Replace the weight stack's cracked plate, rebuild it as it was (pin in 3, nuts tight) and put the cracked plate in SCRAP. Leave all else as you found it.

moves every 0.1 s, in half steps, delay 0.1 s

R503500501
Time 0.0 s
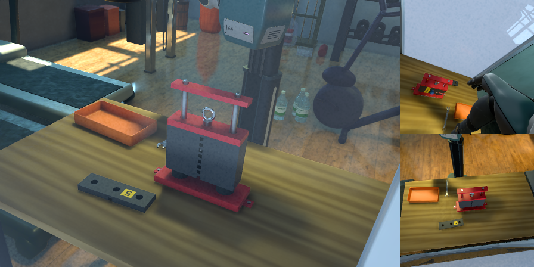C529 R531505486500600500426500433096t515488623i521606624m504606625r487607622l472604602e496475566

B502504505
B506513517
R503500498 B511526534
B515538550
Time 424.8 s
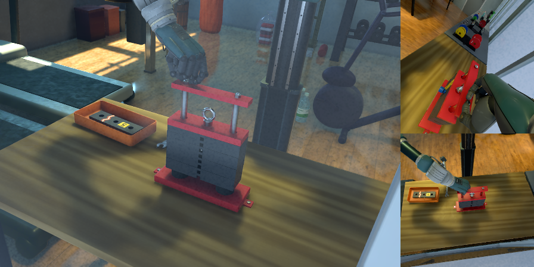C529 R497582447500600501585501447003t518534606i518558608m507545562r490543556l478541551e448505527

R496500498498510501500
hold
hold
R493500497498496501500t499506497i501492496
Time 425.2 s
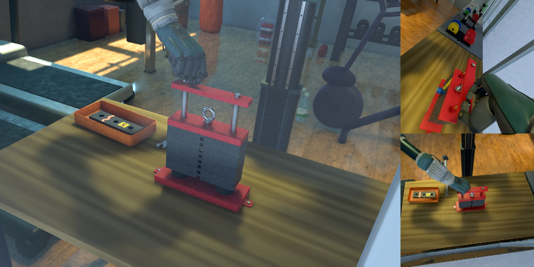C529 R497582447500600501580501441000t522537606i518558608m507545562r490543556l478541551e447504529

R491500496498490501500t499502499i500497499
R491500496498476501500t499499500i500501500
R492500495498458501500t499497501i500501500
R495500496498428501500t500496502i500501500
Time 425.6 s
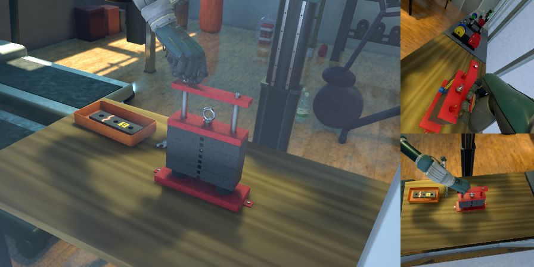C529 R497582447500600501587501452001t522537605i518560609m507545562r490543556l478541551e447505528

R501500497498402501500t500496500i500501499e523514427
R503498498498388501500t499494500i499505499m500500502r500499501l500499501
R504498500498386501500t497496500i499505499m500499506r500499502l501498503
R504498502500388500500t497497500i500504499m500498507r500498506l501498505
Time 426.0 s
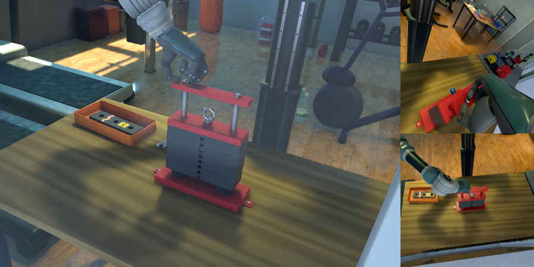C529 R496582446499600500598501520009t521531606i517564608m507545564r490542556l478541551e452508514

R504498502500388500500t497498500i500501499m500499507r500499504
R504498502500388500500i500499500m499500506
R504498502501388502500r500498503l500500502e547490432
R504498502501388502500r500498503
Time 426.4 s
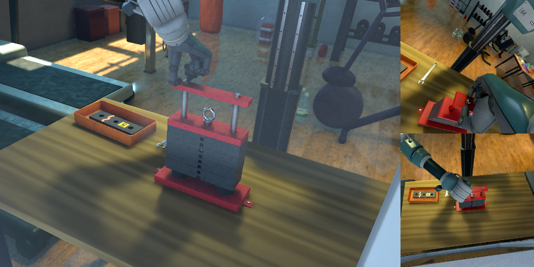C529 R496582447500600500552500586011t518528606i517566608m506543573r490541561l479539556e461509498

R503498501501396502500r500499503l500500502
R503498501500434500500
Rm500500501r500501501l500500502
R501500502498496501500r500501501
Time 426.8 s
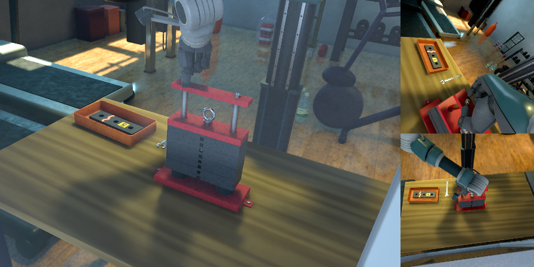C529 R497582447500600500494500600011t518528606i517566608m506543573r490539565l478539558e468506489

Rr500501501
hold
Rr500500501l501500500
hold
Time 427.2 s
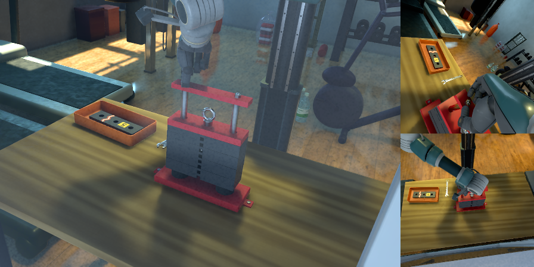C529 R496582447500600500494500600011t518528606i517566608m506543574r490540566l478539559e468506489

hold
R506498501
hold
hold
hold
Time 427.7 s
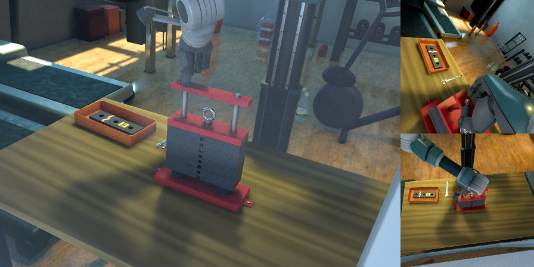C529 R497582447500600500494500600011t518528606i517566608m506543574r490540566l479539559e468506489

R503500501500502500500t500505500i501495500
R504500502500504500500
R504500502500506500500i501495500
R504500502500508500500i500495500
R503500501501510502500i500495500
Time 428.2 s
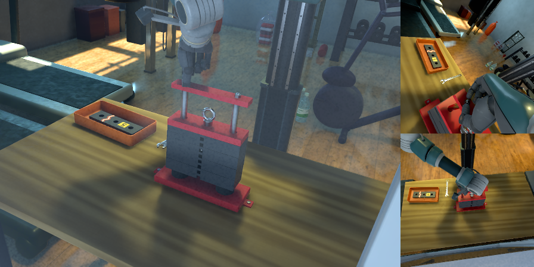C529 R497582447500600500497500600004t518533606i518561608m506543574r490540566l479539559e468506489

R503498501501510502500t499501500i500495500
R503498501500512500500t499503500i500499499
R503500501500514500500t500503500i500500499
R504500500500522500500t501500499i501496498
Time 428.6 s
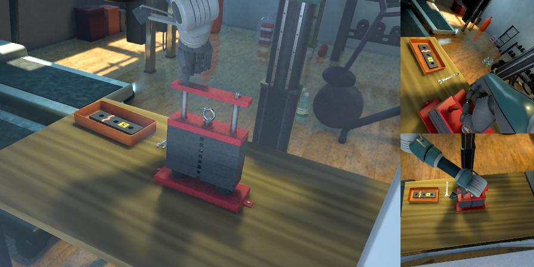C529 R497582447500600500506500600002t517534607i518559609m506543574r490540566l479539559e467507490

R503500501500532500500t501504497i502491496m500500498r500500498l500500498
R503500501498552501500t501508496i502488494m500500497r500500497e484504520
R502500499498570501500t501510495i502488493m500500497r500500497l501500497
R501500497500586500500i502488493m500500497r500500497
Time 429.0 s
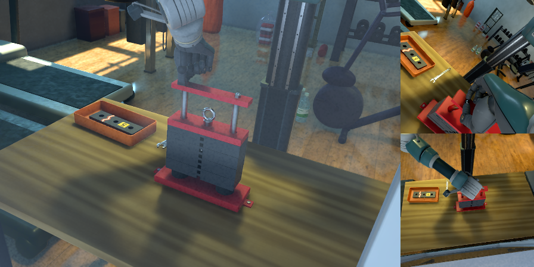C529 R497582447499600500535500594002t517534606i518559609m506543572r490540564l479539558e465508492

R499500498500596500500m500500497r500500497l501501497
R499500498500594500500m500500497r500500497
R497500499498588501500i502489495m500500497r500500497l500500498e462498564
R499500498498580501500t504510495m500500497r500500497l500500498
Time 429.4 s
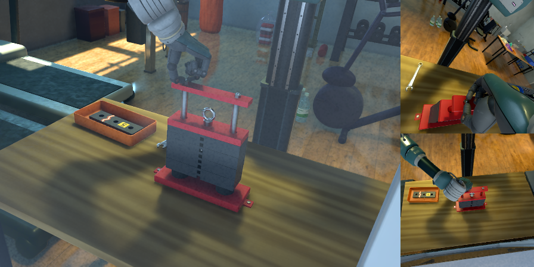C529 R497582447499600501585500552001t515534606i518558608m506543568r490540560l479540554e458509502

R498500497499570498500
R498502497499556498500m500500497r500501498l500501498
R500502496498544501500
R499502494498526501500
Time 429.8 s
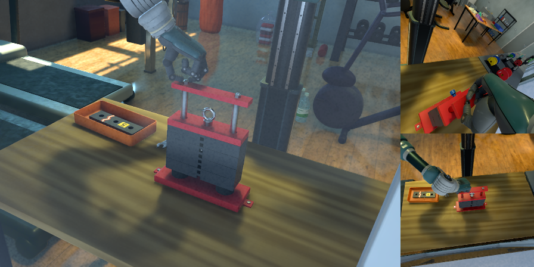C529 R497582447500600501600500509002t515534607i518559609m506543565r491540558l479540552e452509514

Rt504511493m500501499r499501499l500501499
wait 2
Rt502506497i501494497
Rt500500501i500499500m500499500r501500500l500499500
Rt500499500i500501500
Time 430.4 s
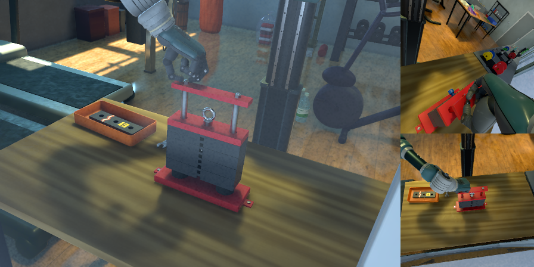C529 R497582447500600500600500502003t516534607i519559608m506544563r490541557l478542551e451508517

Rt500498500i500502500
Rt500497500i500502500
Rt500496500i500502500
Rt500492501i498509499m500500504r499499504l501499502
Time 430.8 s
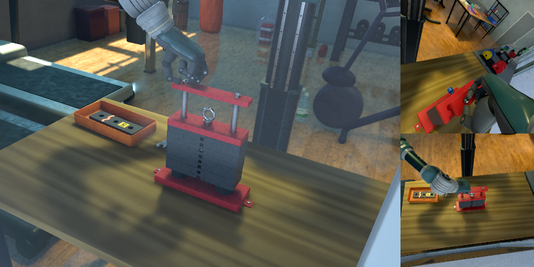C529 R496583446500600500600500501006t516531607i518561609m506543563r491541557l478541551e451508516

Rt500488500i498516498m500500506l501499505
R504498502t499489500i498515499m500500506l500500504
Ri499507500m500500506r500500505l500499503
Rt500497499m500500505l500500502
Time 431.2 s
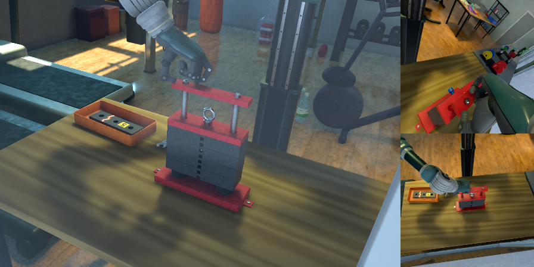C529 R496582446499600500600501501026t515519607i516577607m506543570r490540561l478540555e451508517

Ri500499500r500500504
R505492504t501500500l500500502
R507478507
R511458514502500499500r500500501l500500502
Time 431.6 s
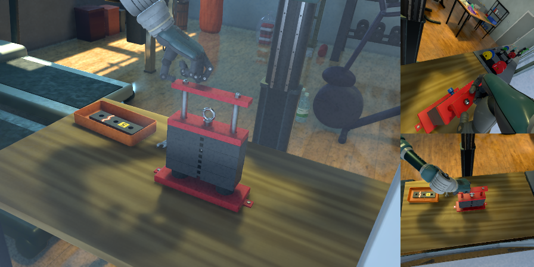C529 R497581447499600500600501501027t516518607i516577607m506543574r490540565l478539558e451508517

R517440523
R519422530l501500501
R521410537e491458534
R520410535
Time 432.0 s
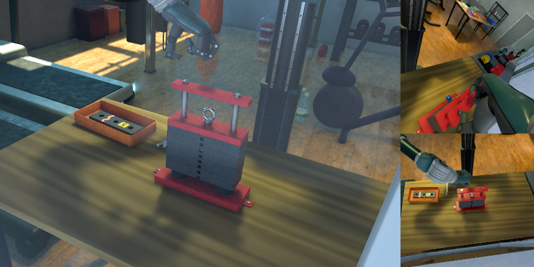C529 R499567452500600500600500501027t516518607i516577607m506543574r490540566l479539559e449503522

R519420533
R516436525
R511454517
R508474509
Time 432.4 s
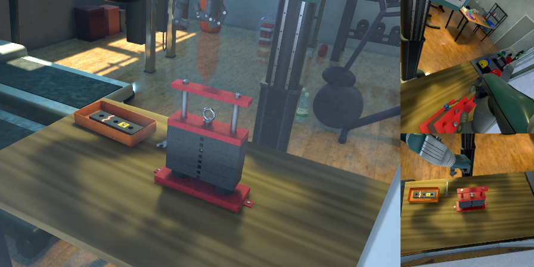C529 R502552458500600500600500501027t516518607i516577607m506543574r490540566l479539559e448496528

hold
R504498502
hold
hold
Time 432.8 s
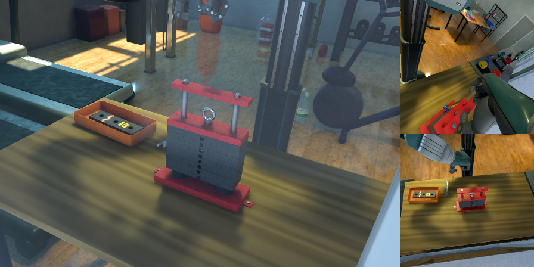C529 R503549458500600501600500501027t516518607i516577607m506543574r490540566l479539559e448495529

hold
hold
hold
hold
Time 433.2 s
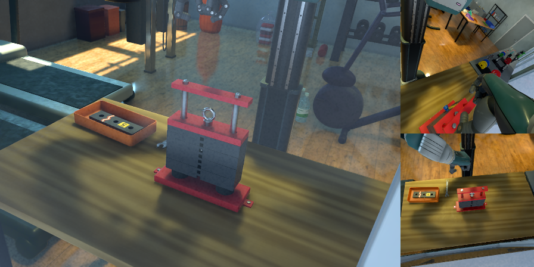C529 R503549458500600501600500501027t516518607i516577607m506543574r490540566l479539559e448495529

hold
hold
hold
hold
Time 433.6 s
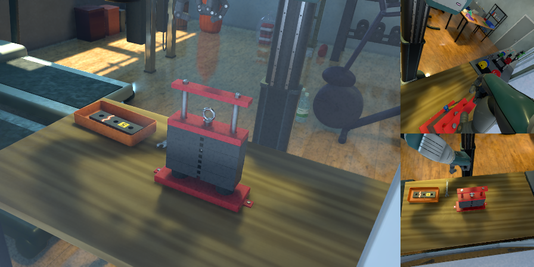C529 R503550458500600501600500501027t516518607i516577607m506543574r490540566l479539559e448495529

done
